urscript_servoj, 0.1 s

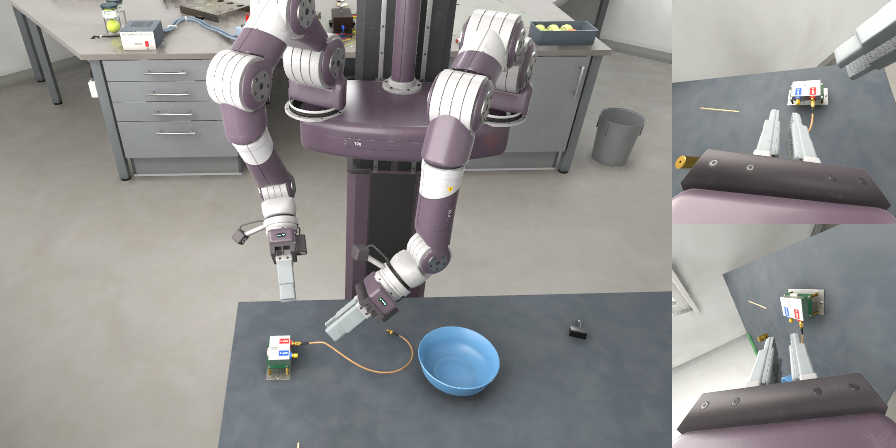R joints 27 40 70 96 -31 -74 -102, 372 -223 114, 78 16 -60, -60 -5 -80, 20. L joints -26 59 38 78 -43 -50 155, 448 -128 105, 33 -74 -59, -91 -9 -39, 16. Torso joints 830. Base. Camera 1167 -94 873, -81 -4 -59, -5 100 1
servoj([0.4705, 0.6910, 1.2272, 1.6690, -0.5465, -1.2922, -1.7846]) # right
rq_move(199) # right
servoj([-0.4466, 1.0252, 0.6613, 1.3671, -0.7545, -0.8810, 2.7067]) # left
rq_move(211) # left
set_torso([0.830])
set_base([0.000, 0.000, 0.0000])

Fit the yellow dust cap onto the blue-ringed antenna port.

halt
